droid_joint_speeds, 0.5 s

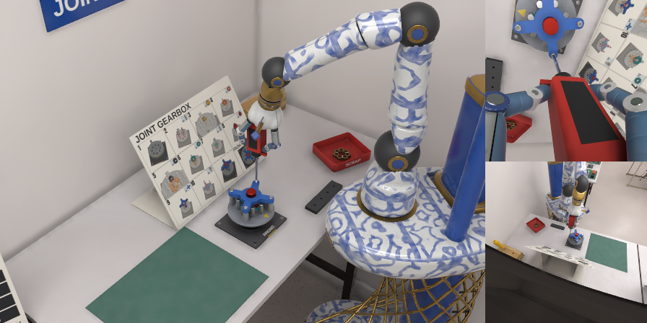R joints 21 -4 0 126 -15 48 48, 375 -172 243, 11 -24 -96, 48 -83 27, 37, tips 0 -27 144, 26 19 145, -15 12 144. Torso joints 581. Base. Camera 662 1025 1148, -16 -77 -62, -98 20 0

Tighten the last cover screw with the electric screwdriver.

[0.00, 0.02, 0.00, 0.01, -0.01, -0.04, 0.02, 0.85, 0.000, 0.000, 0.000, 0.000, 0.000, 0.000, 0.000, 0.000, 0.000, -0.001, 0.000, 0.000, 0.000]
